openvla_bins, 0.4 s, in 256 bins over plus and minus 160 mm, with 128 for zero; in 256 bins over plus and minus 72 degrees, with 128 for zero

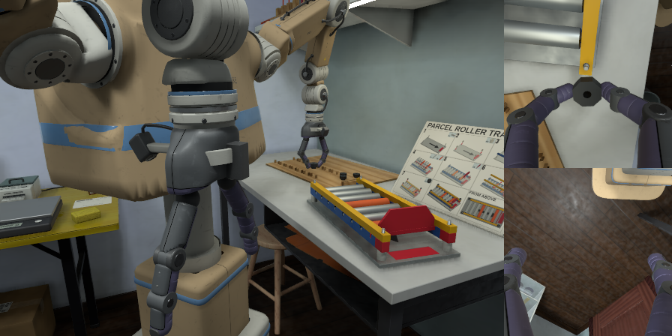R -37 104 339, 3 97 25, 49 -23 84, 126, tips 0 -74 146, 0 74 147. L 213 -14 1187, 3 97 24, -94 11 -32, 24, tips 0 20 146, 0 -21 146. Base. Camera 428, -3 -97 -24

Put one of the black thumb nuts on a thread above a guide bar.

128 128 128 128 128 128 255 128 128 128 128 128 128 131 152 130 127 117 124 17 128 128 128 128 128 128 128 128 128
